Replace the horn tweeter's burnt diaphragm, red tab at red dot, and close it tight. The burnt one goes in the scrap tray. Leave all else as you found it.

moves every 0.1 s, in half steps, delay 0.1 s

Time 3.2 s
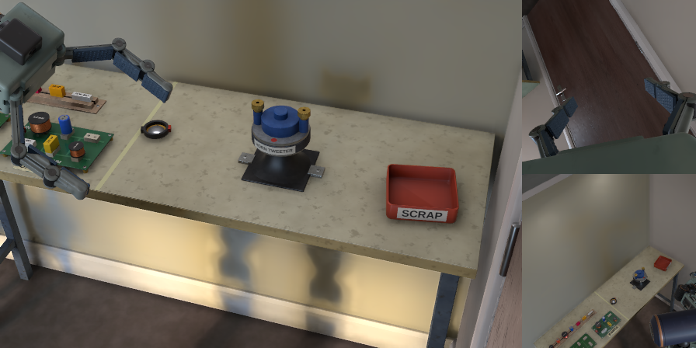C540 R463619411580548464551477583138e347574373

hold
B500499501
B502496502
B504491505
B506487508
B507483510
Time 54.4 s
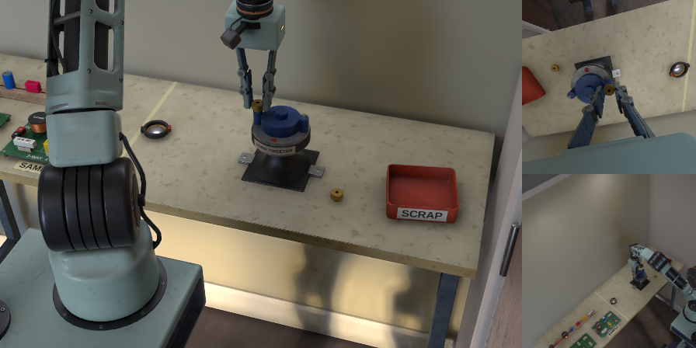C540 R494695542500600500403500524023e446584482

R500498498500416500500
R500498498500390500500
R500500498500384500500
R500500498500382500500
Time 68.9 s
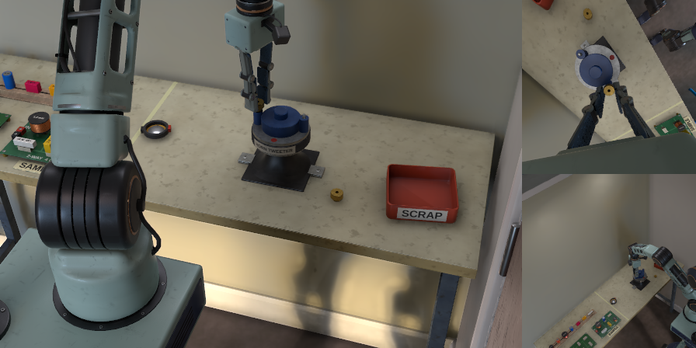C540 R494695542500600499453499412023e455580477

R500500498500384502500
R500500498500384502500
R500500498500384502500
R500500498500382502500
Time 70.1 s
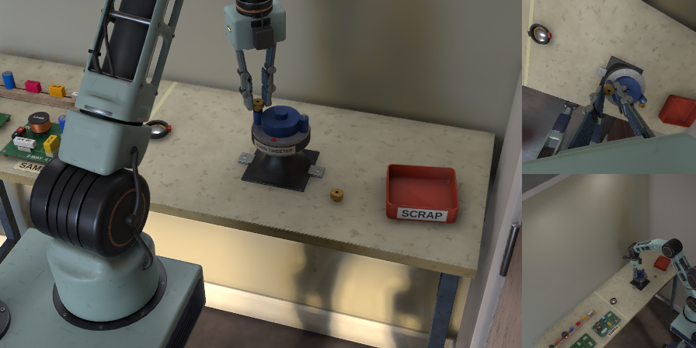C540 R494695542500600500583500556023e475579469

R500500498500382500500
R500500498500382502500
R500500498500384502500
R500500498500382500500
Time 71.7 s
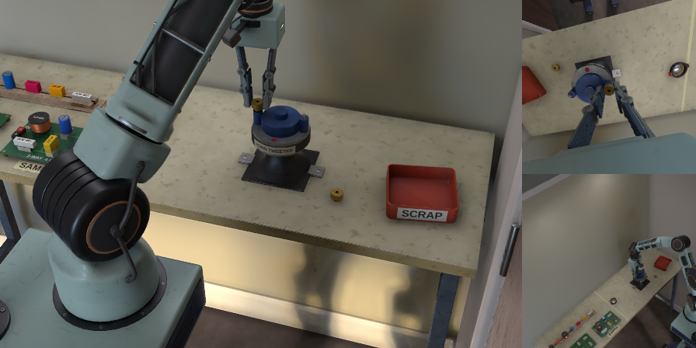C540 R494694542499600500403499526023e494585463

R500500500498564500500
R498498502500598500500
R500500502500616500500
R500500500500616500500
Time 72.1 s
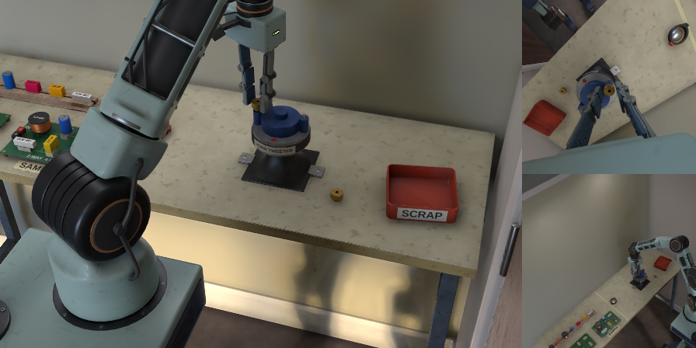C540 R494695542499600500432500574030e490583464

R500500502500616500500
R500498500500616500500
R500498500498618500500
R500500500498618500500
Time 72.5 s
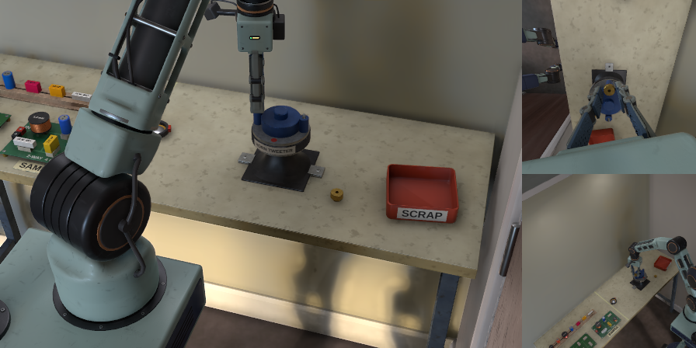C540 R494694542499600500524501597030e481580467

R500500500500618498500
R500500500500618498500
R500500500500616500500
R500500500500618500500
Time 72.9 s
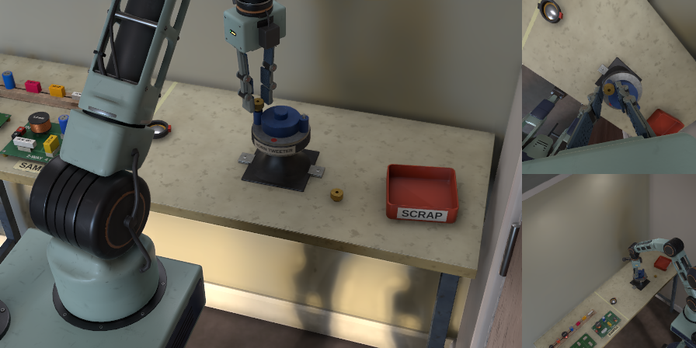C540 R494695542500600500585500552030e476579469

R500500500498618500500
R500500500498618500500
R500500500500618500500
R500500500500618500500
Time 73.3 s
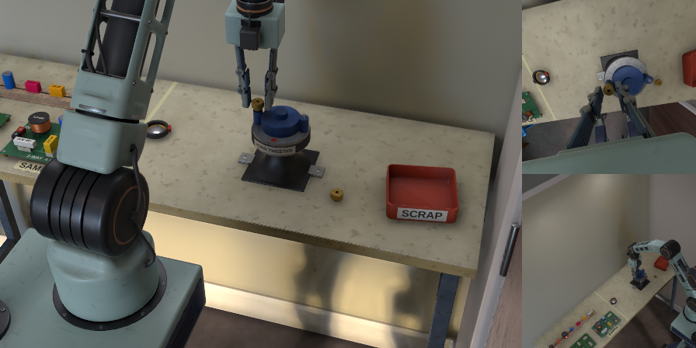C540 R494695542499600499590500457030e468578472

R500500500500618500500
R500500500500618500500
R500500500500616500500
R500500500498618500500
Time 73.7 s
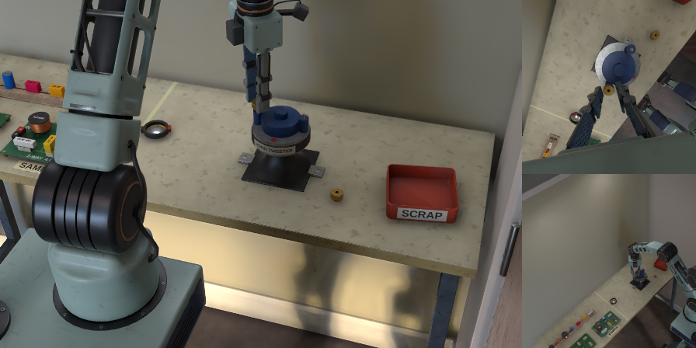C540 R494694542499600500524500403030e461579474

R500500500498618500500
R500500500500616500500
R500500500500618498500
R500500500498618500500
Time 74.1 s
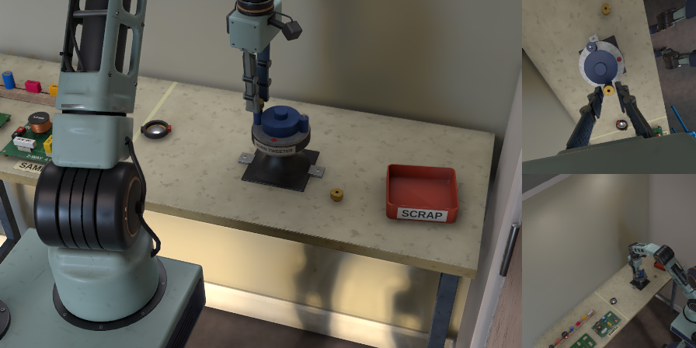C540 R494694542499600500448499414030e457580477

R500500500500616500500
R500500500500614500500
R500500500498616500500
R500500500498610500500
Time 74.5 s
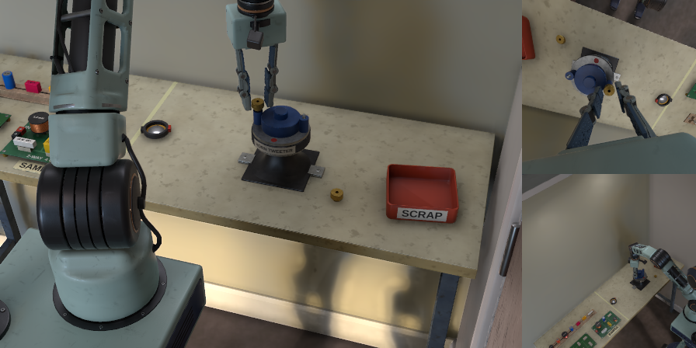C540 R494694542499600500401499485030e450582479

R500502500500570500500
hold
hold
hold
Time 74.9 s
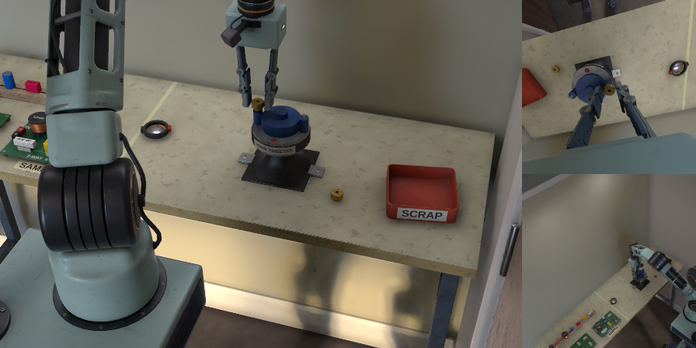C540 R494695542499600500404499527030e446584481

R500500500500488498487
R500500500500472498500
R500500500500436500500
R500498500500402500500
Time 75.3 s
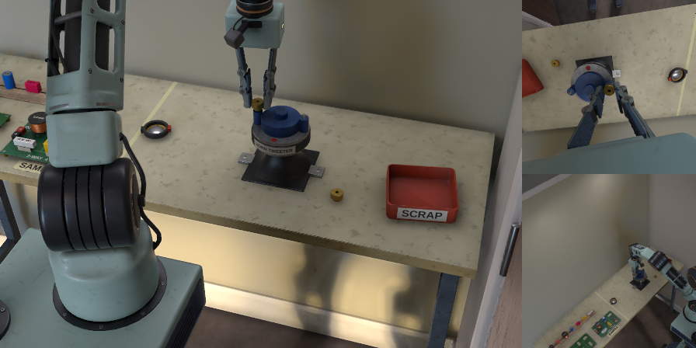C540 R494695542500600500400500502023e448583480

R500498500500386500500
R500498500500382502500
R500498500500382502492
R500498500500382500500
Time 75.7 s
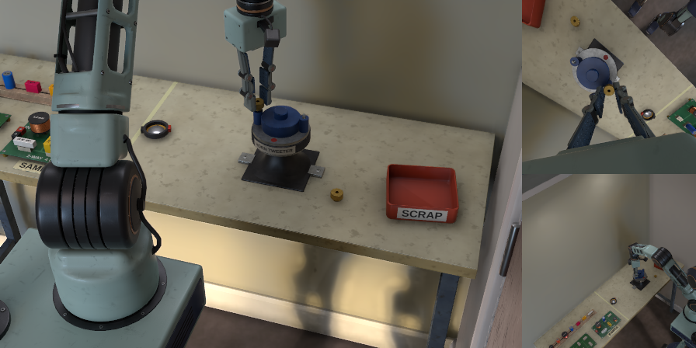C540 R494695542500600500427499432023e453581478

R500498500500384500500
R500498498500382502500
R500498498500382502500
R500500498500382500500
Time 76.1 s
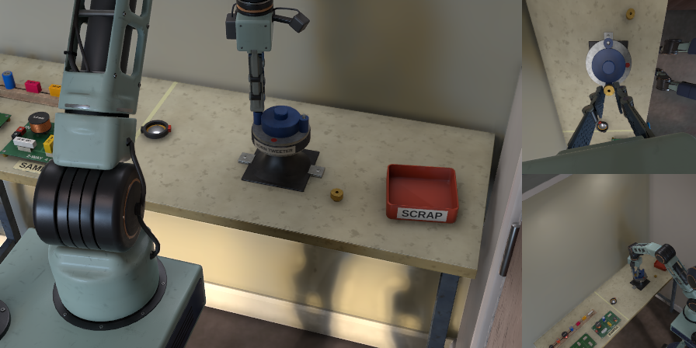C540 R494695542500600499517500401023e461579475

R500500498500384500500
R500500498500384502500
R500500498500384502500
R500500498500382500500
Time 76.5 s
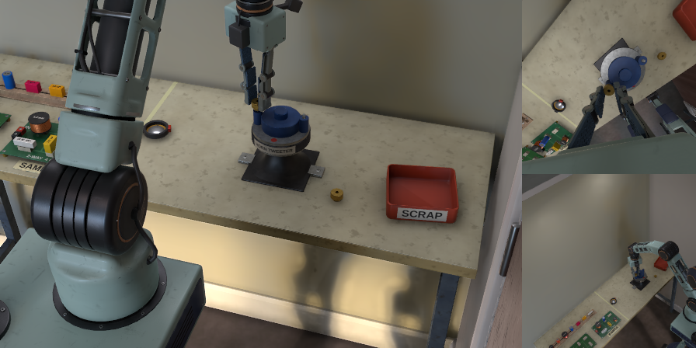C540 R494694542500600500587500451023e467578472

R500500498500384502500
R500500498500382502500
R500500498500382500500
R500500498500384500500
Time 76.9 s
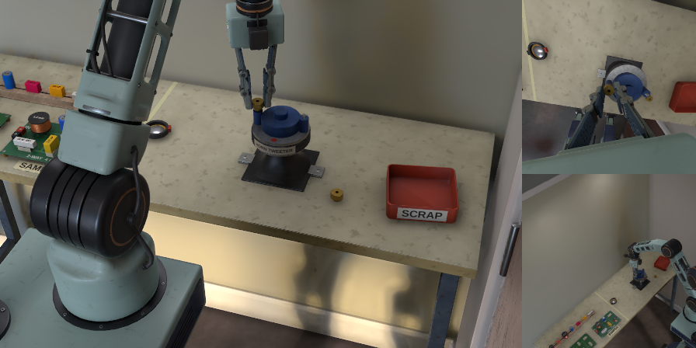C540 R494694542500600500597500525023e472578470

R500500498500382502500
R500500498500384502500
R500500498500384500500
R500500498500384500500
